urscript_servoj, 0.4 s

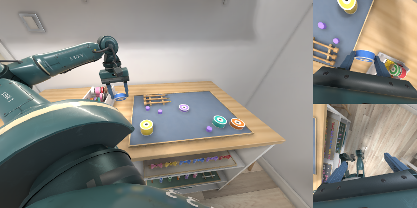R joints -15 136 41 92 -44 103 -149, 379 -295 1107, 0 0 -100, 0 -100 0, 110. L joints 73 114 -58 117 -73 102 73, 234 499 914, -2 -5 -100, -92 39 0, 56. Torso joints 238. Base. Head 49 37. Camera 87 65 1181, 53 60 -60, 75 -66 0
servoj([-0.2614, 2.3785, 0.7243, 1.6123, -0.7597, 1.7920, -2.5941]) # right
rq_move(0) # right
servoj([1.2680, 1.9982, -1.0040, 2.0345, -1.2753, 1.7881, 1.2748]) # left
rq_move(124) # left
set_torso([0.238])
set_base([0.000, 0.000, 0.0000])
set_head([0.8517, 0.6462])

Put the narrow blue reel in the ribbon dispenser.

servoj([-0.2614, 2.3776, 0.7239, 1.6132, -0.7602, 1.7913, -2.5938]) # right
servoj([1.1968, 2.0583, -1.0130, 1.8899, -1.1459, 1.7685, 1.3783]) # left
rq_move(147) # left
set_base([0.000, 0.000, 0.0001])
